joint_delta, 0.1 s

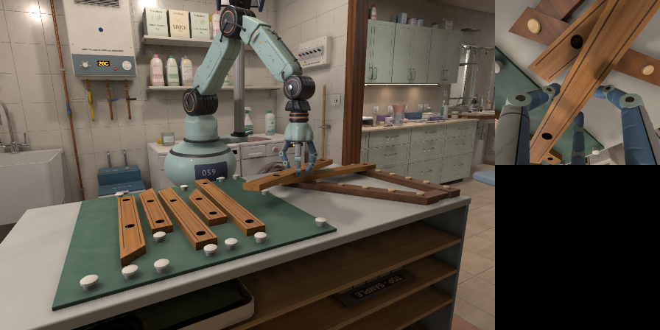R joints -17 36 97 -3 42 -2, 500 156 83, 0 -1 -100, 93 37 0, 53, tips 0 -37 147, 27 19 147, -28 19 147. Torso joints 317. Base. Camera 1226 -371 294, -88 42 -21, 44 90 -3

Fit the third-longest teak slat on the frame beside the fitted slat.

R448525452501522610485t500524491i494484496m507483495 B500500500
